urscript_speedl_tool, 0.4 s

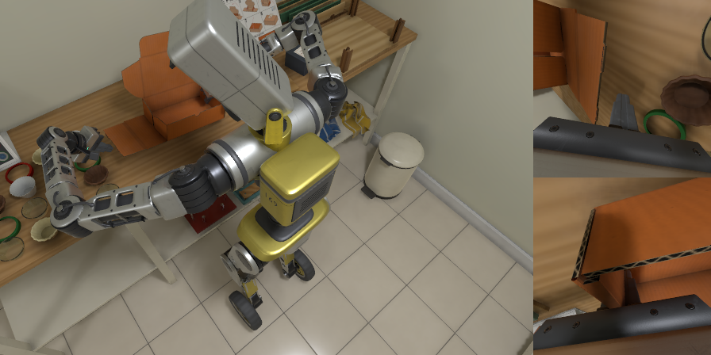R -208 951 984, -45 86 26, -74 -20 -64, 9. L -523 925 720, 32 80 50, -62 58 -53, 0. Base. Camera 1007, 1 84 55, 100 -2 0

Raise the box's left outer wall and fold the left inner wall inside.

speedl(in_tool([0.011, -0.002, 0.022, 0.13, 0.00, -0.07]), a=5) # right
rq_move(240) # right
speedl(in_tool([0.011, -0.066, 0.064, 0.00, 0.00, 0.00]), a=5) # left
rq_move(255) # left
set_base([0.000, 0.000, 0.000])
